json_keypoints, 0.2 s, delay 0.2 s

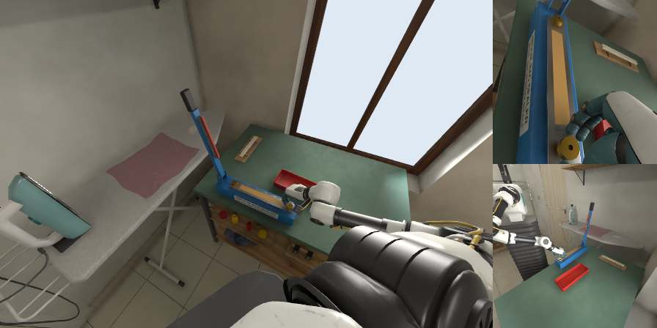R 309 -432 96, 0 0 -100, 100 2 0, 32, tips 15 24 124, 24 70 125, 6 71 125, -10 40 66, -21 39 60. Base. Head -33 46. Camera 57 -49 792, 58 -37 -72, -54 -84 0
{"arm": {"points": [309.3, -432.1, 216.1, 282.9, -432.3, 96.2, 334.6, -431.3, 95.9], "thumb": [14.7, 23.7, 124.1], "index": [23.7, 70.2, 125.1], "middle": [5.9, 70.6, 124.7], "ring": [-10.0, 40.2, 66.1], "little": [-21.5, 39.1, 59.5]}, "base": [0.0, 0.0, 0.000], "head": [-0.569, 0.808]}

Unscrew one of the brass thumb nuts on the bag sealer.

{"arm": {"points": [309.6, -432.1, 216.4, 291.6, -413.4, 96.5, 327.1, -450.7, 96.4], "thumb": [14.9, 23.3, 124.1], "index": [23.5, 70.5, 124.9], "middle": [5.9, 71.1, 124.5], "ring": [-10.1, 40.1, 65.8], "little": [-21.2, 39.1, 59.7]}}
